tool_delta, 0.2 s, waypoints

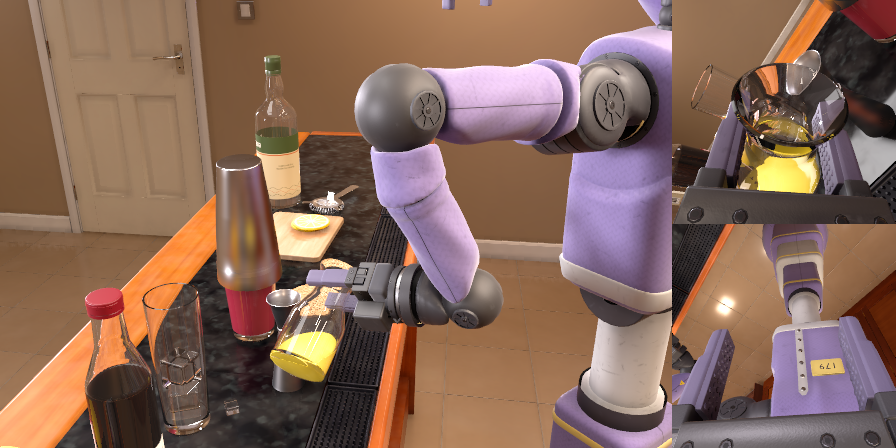R 197 83 1044, 0 100 0, 82 0 57, 68. L -18 381 692, -88 18 45, 37 84 40, 42. Camera 538, -1 39 92, 100 2 0

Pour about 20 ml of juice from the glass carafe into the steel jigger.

R500500500500500500500 L472477526506489514491
